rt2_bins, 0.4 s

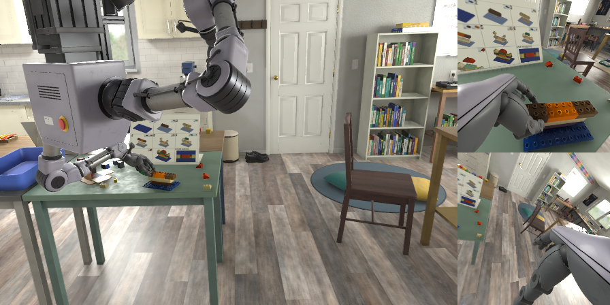R 278 -354 565, 0 0 -100, 100 0 0, 96, tips 15 -12 123, 26 105 124, 5 106 125, -16 106 122, -40 102 103. L 449 244 61, 17 -60 -78, -91 -39 10, 16, tips 15 -25 124, 22 -66 125, 5 -45 63, -12 -43 56, -28 -40 51. Base. Camera -571 -1009 668, 76 57 -31, 59 -81 -3

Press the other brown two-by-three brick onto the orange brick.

0 128 128 128 128 128 128 0 128 128 128 128 128 128 128 128 128 128 128 128 128 128 128 127 128 123 126 129 131 255 128 118 125 127 138 124 128 128 128 128 128 128 128 128 129 128 128 128
